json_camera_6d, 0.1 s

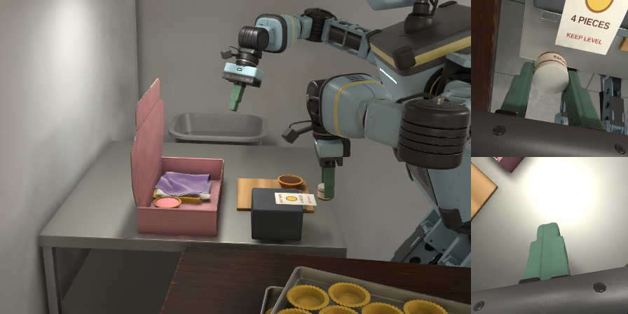R -6 -148 1566, -29 96 0, -80 -24 55, 0. L 202 69 1164, 6 94 34, 3 -34 94, 33. Base. Camera 580, 3 -94 -35
{"right": {"position": [-0.006, -0.148, 1.566], "rotation": [-0.524, -0.156, -0.837, -0.802, -0.240, 0.547], "gripper": 0.000}, "left": {"position": [0.202, 0.069, 1.164], "rotation": [-0.998, 0.042, 0.051, 0.033, -0.344, 0.939], "gripper": 0.033}, "base": [0.000, 0.000, 0.000]}

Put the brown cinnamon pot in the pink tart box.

{"right": {"position": [-0.006, -0.148, 1.566], "rotation": [-0.524, -0.156, -0.837, -0.802, -0.240, 0.547], "gripper": 0.000}, "left": {"position": [0.185, 0.060, 1.165], "rotation": [-0.998, 0.043, 0.050, 0.032, -0.343, 0.939], "gripper": 0.031}, "base": [0.000, 0.000, 0.000]}
